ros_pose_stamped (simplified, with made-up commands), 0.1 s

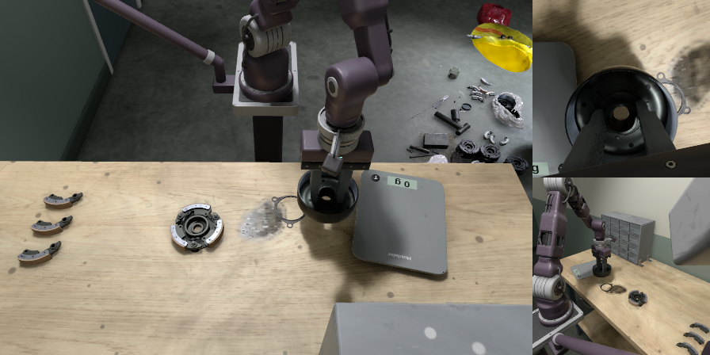R 428 119 82, 0 -1 -100, 0 -100 1, 36. Camera 871 22 678, -63 -2 -78, -2 100 -1
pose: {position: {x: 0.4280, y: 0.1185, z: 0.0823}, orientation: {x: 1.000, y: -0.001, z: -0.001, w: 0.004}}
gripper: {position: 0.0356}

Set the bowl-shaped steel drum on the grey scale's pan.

pose: {position: {x: 0.4250, y: 0.1806, z: 0.0813}, orientation: {x: 1.000, y: 0.000, z: 0.000, w: 0.000}}
gripper: {position: 0.0244}
